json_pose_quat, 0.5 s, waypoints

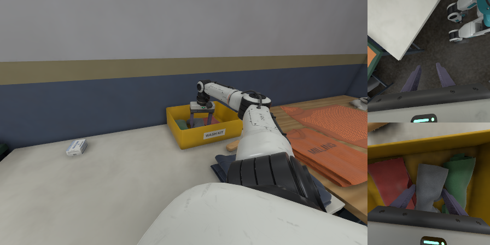R 309 -771 36, 7 -7 -100, 87 49 2, 88. L 365 315 221, 15 -10 -98, -99 -1 -15, 51. Base. Head -66 29. Camera 107 -83 461, 36 -80 -48, -91 -41 0
{"right": {"position": [0.309, -0.771, 0.036], "rotation": [0.047, 0.507, 0.861, -0.015], "gripper": 0.088}, "left": {"position": [0.365, 0.315, 0.221], "rotation": [0.017, -0.704, 0.704, -0.089], "gripper": 0.051}, "base": [0.000, 0.000, 0.000], "head": [-1.150, 0.499]}

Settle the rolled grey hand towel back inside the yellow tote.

{"right": {"position": [0.309, -0.771, 0.023], "rotation": [0.047, 0.507, 0.861, -0.014], "gripper": 0.079}}
